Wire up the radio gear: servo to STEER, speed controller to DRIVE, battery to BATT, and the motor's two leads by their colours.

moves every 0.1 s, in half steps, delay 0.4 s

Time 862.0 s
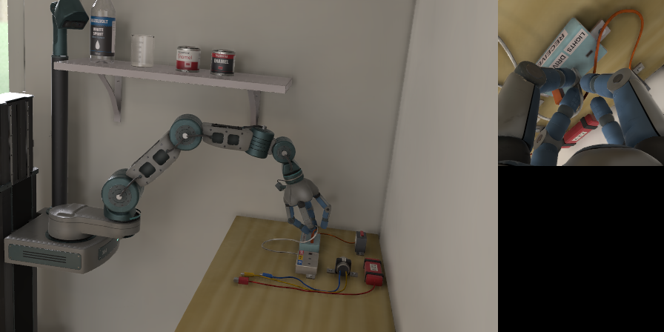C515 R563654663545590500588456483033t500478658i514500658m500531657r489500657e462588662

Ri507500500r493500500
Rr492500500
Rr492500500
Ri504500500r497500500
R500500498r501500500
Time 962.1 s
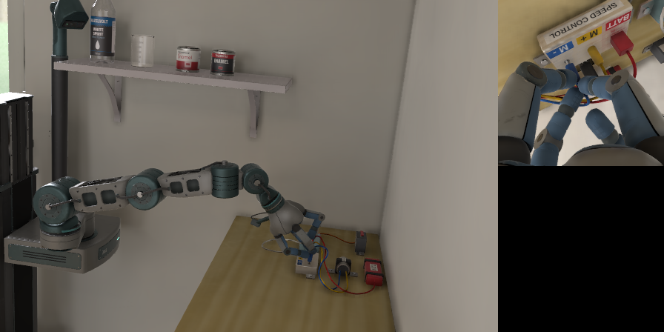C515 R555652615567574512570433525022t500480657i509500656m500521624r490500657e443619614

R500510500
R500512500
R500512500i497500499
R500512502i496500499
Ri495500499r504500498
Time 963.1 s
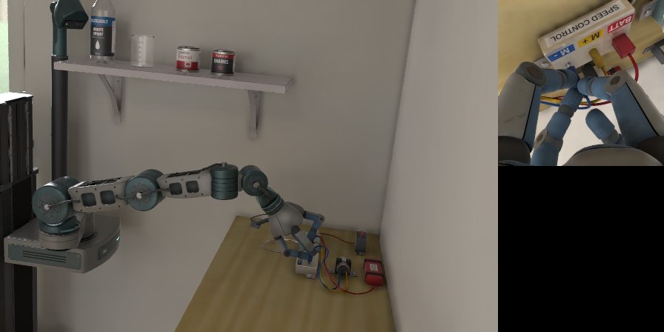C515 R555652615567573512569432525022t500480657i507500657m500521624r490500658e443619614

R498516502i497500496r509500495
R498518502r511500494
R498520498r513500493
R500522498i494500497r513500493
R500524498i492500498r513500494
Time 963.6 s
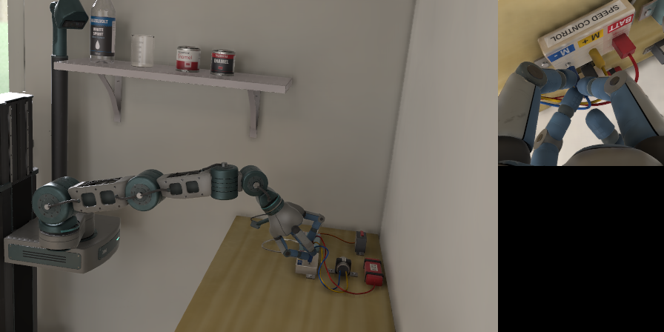C515 R555653615567573512569432525022t500480657i508500656m500521624r490500657e442619614

R502526498t500500501i492500499
R500528496
R500528496
Rt500500499i498500499r501500499
Ri497500498r502500497
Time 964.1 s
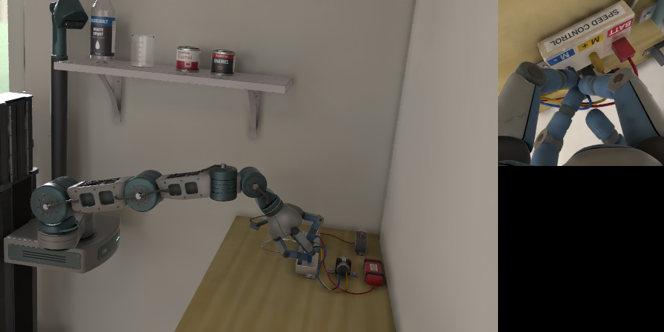C515 R555653616568573512569432526021t500480657i509500656m500521624r492500656e442620614

Rt500500498i496500498r502500497
Ri495500498r504500496
R499522494t500499500r506500496
R499518494499500510500t500500501r509500496
R501514494496500519500
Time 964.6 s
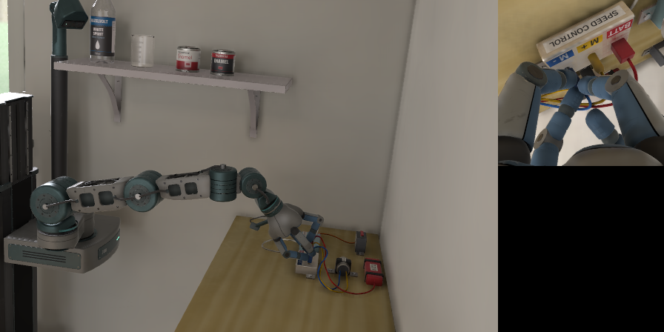C515 R555654616568572512568432526021t500480657i508500656m500521624r490500656e442620615

R504512496494500525500
R504510496493502529500
R504512496491502531500i500500501r505500500
R504512500492500525500r507500499
R502514502497500514500r509500498
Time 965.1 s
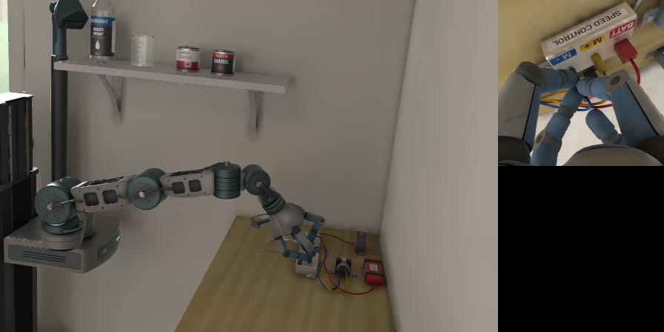C515 R555654615561579511574439527021t500480657i507500656m500521624r490500656e447617615

Rr510500497
Ri497500498r510500495
Ri495500497r509500494
hold
R498520498
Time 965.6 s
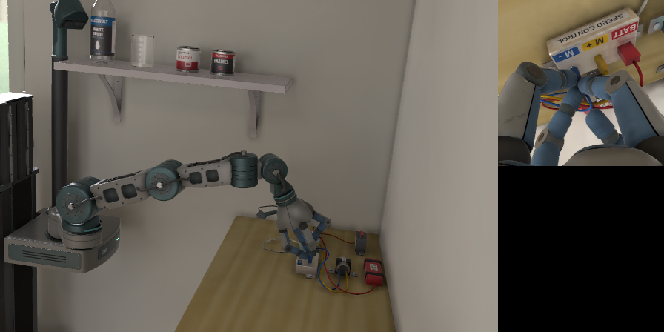C515 R555653615549587507582451529021t500480657i509500657m500521624r492500658e455612618

R498524496
R498528496
R499532494
R499536494i497500500r500500499
R499540494i496500499r501500499
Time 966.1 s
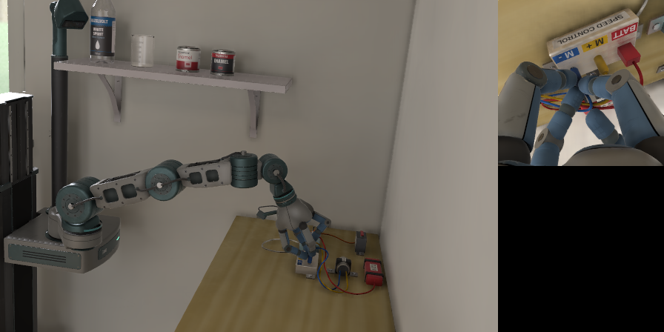C515 R555653615549587507582451529021t500480657i509500657m500521624r492500657e455613618

R499538494i494500499
R499540494i494500499r504500498
R499544492i493500499r506500498
R501546492r508500498
hold
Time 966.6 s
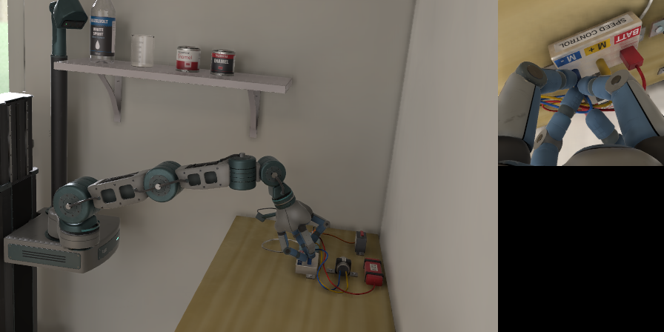C515 R555655615550586507582450529021t500480657i508500656m500521624r491500656e454614618

hold
R501536494
R502526496
R502518498
R500510500
R500508500i501500498r504500497
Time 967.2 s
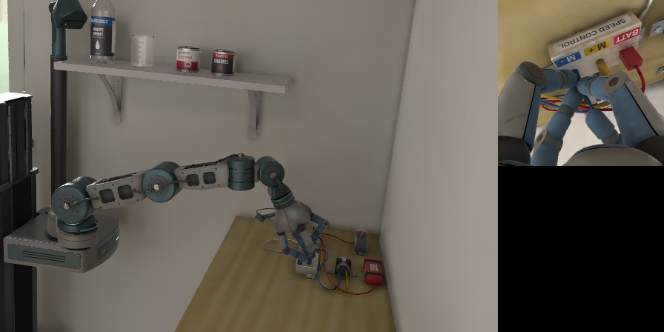C515 R555655615551586507581450530021t500480657i507500657m500521624r490500657e454614618

R502506500i505500500r506500495
R502506502i507500500
R500504504i503500499r508500494
Ri499500498r509500495
Ri495500499r509500496
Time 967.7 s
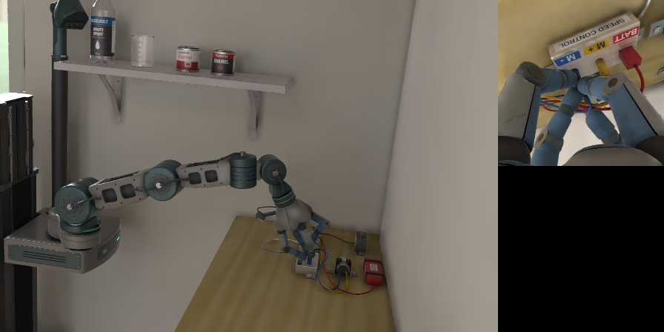C515 R555654615548587507583452529021t500480657i509500657m500521624r490500657e455612618

R500502504t500497500i498500500r506500498
Rt500494500i506500501r492500500
Ri510500501r492500500
Ri508500501r492500500
R500500500i501500500r492500500
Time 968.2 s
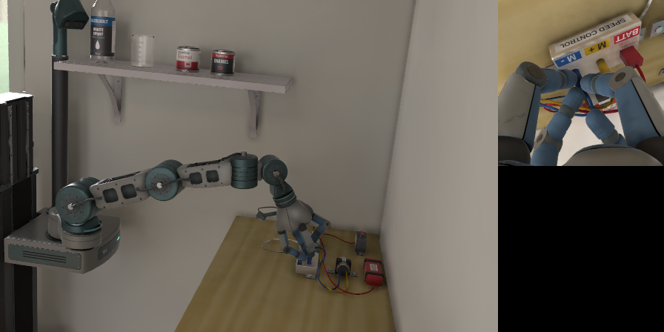C515 R555654615548588507583452529021t500480657i512500657m500521624r493500655e455612618

Ri497500500r494500501
R500500496i496500499r497500502
Rr500500502
hold
Ri499500500
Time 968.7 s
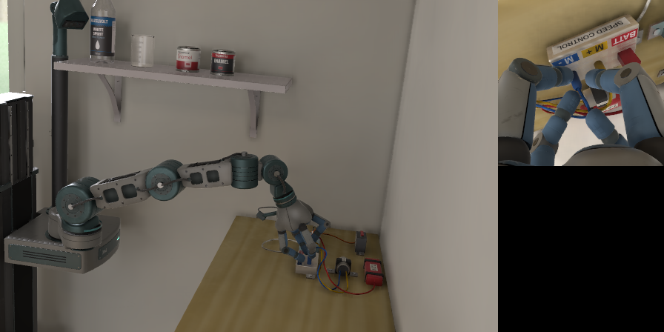C515 R555655616548588507583453529027t500474657i519500658m500521624r483500655e455612619

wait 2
R494490499
R487480495
R477468492e485486491
R469462491
R456450486
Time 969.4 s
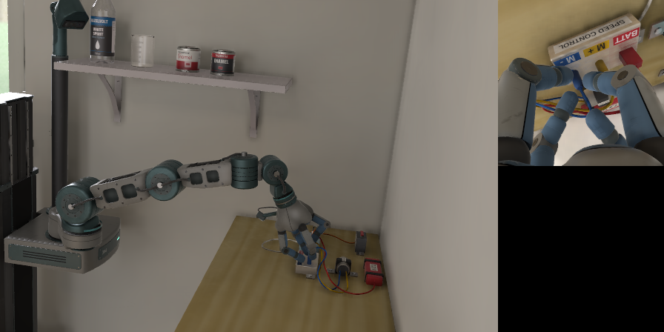C515 R555655615548588507583453529027t500474657i516500657m500521624r482500657e454612618

R444440482
R433438477
R429440477
R430448479
R438456484
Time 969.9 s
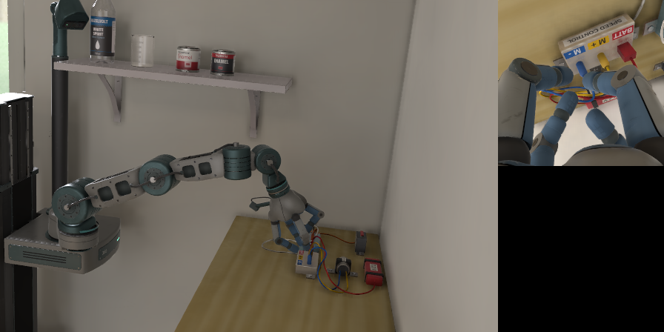C515 R547644612548588506583452529027t500474657i516500657m500521624r482500657e447605615

R455470488
R471480493500498502500
R485492495
hold
hold
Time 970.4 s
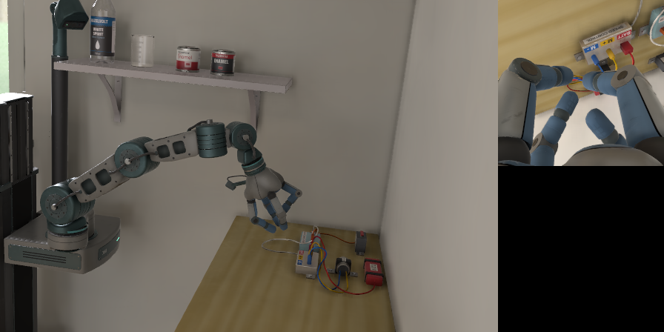C515 R530630607548587506583452529027t500474657i516500657m500521624r482500657e433594612

R500500498
hold
hold
Rt500499501m500500501r500500501
Rt500490503i511500504m500507511r489500504
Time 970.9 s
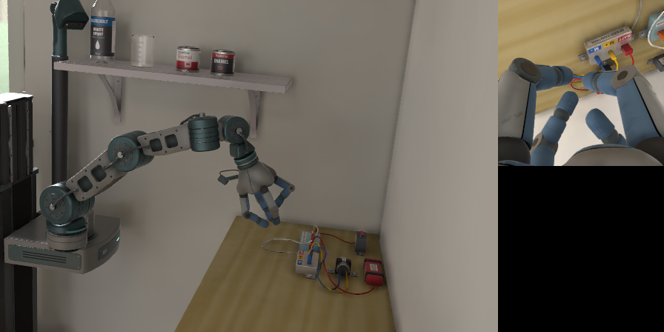C515 R527628606547588507583453529027t500474657i516500657m500521624r482500657e432593611

Rt500473506i534500508m500528529r465500508
Rt500452504i559500505m500555533r451500506
Rt500455500i558500499m500563520r445500498
Rt500464495i540500495r458500494
Rt500479495i526500493m500523498r471500493
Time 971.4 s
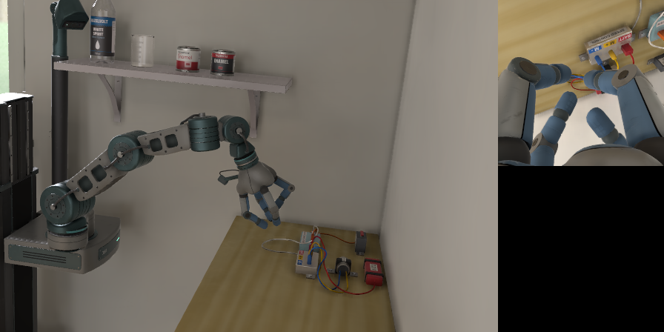C515 R527628606547588507583453530048t500462661i528500662m500529638r470500662e432592611

Rt500489496i514500495m500509498
Rm500504499
hold
Rt500499500
hold
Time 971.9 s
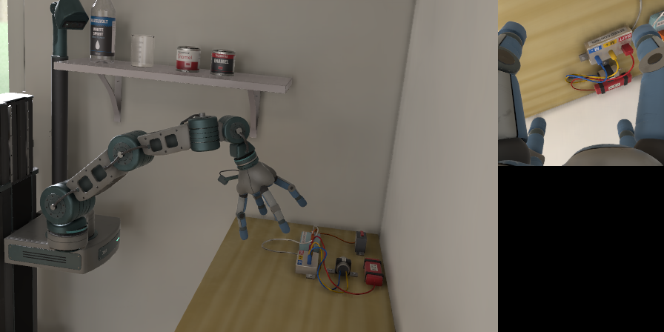C515 R527628606547588507583453530160t500408658i590500659m500591658r409500659e432592611

hold
hold
hold
hold
hold
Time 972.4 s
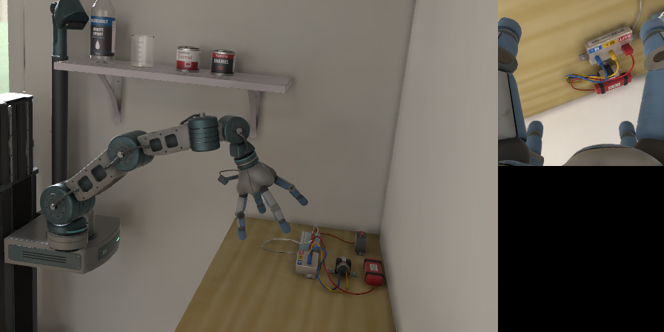C515 R527628606547588507583453530160t500406658i593500658m500593657r407500658e432592611

hold
hold
hold
hold
hold
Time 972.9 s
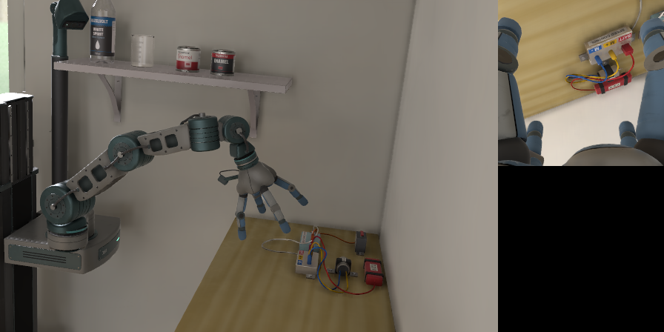C515 R527628606547588507583453530160t500406658i593500658m500593657r407500658e432592611

done
